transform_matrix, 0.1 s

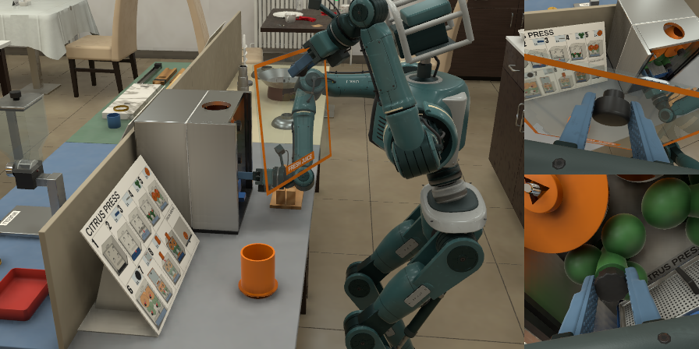R 556 61 911, 100 0 1, 0 -91 -41, 30. L 343 388 1324, 66 -36 -67, -48 -88 -1, 35. Base. Camera 251 1732 1685, 12 -90 -41, -99 -13 -1
right matrix: -0.008 0.002 1.000 0.556 -0.412 -0.911 -0.001 0.061 0.911 -0.412 0.008 0.911; gripper: 0.030
left matrix: 0.580 -0.484 0.655 0.343 -0.326 -0.875 -0.357 0.388 0.746 -0.007 -0.665 1.324; gripper: 0.035
base: 0.000 0.000 0.000

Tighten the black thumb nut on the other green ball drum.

right matrix: -0.008 0.002 1.000 0.556 -0.412 -0.911 -0.002 0.061 0.911 -0.412 0.008 0.911; gripper: 0.041
left matrix: 0.578 -0.484 0.658 0.342 -0.325 -0.875 -0.358 0.387 0.749 -0.007 -0.663 1.326; gripper: 0.000
